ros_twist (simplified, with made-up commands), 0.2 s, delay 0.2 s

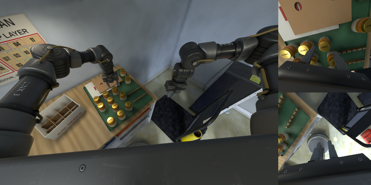R 440 -240 222, 0 0 -100, 0 -100 0, 22. L 627 166 136, 0 0 -100, 15 -99 0, 62. Base. Head -5 55. Camera 122 -6 728, 57 -5 -82, -8 -100 0

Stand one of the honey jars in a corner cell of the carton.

right_twist: {linear: {x: 0.000, y: 0.000, z: 0.000}, angular: {x: 0.00, y: 0.00, z: 0.00}}
right_gripper: {position: 0.022}
left_twist: {linear: {x: 0.004, y: 0.004, z: -0.096}, angular: {x: 0.00, y: 0.00, z: 0.00}}
left_gripper: {position: 0.062}
cmd_vel: {linear: {x: 0.000, y: 0.000}, angular: {z: 0.00}}
head: {pan: 0.00, tilt: 0.00}
